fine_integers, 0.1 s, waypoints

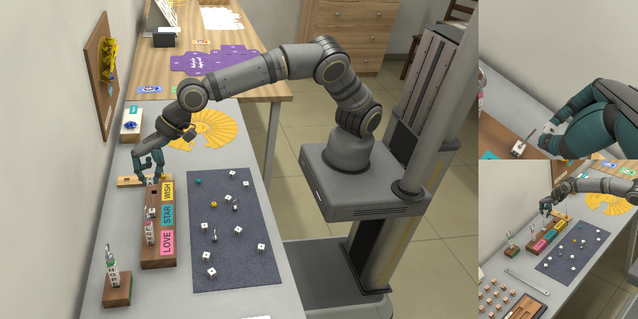R 634 179 133, -1 24 -97, 100 1 0, 4, tips 13 26 104, 14 49 105, 5 38 53. Camera 546 812 665, -15 -78 -60, -99 15 5
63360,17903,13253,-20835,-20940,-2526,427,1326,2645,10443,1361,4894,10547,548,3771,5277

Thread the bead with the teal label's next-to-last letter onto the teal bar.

63482,17884,13300,-20828,-20950,-2572,0,1477,3818,10116,1529,3762,10147,546,3776,5272
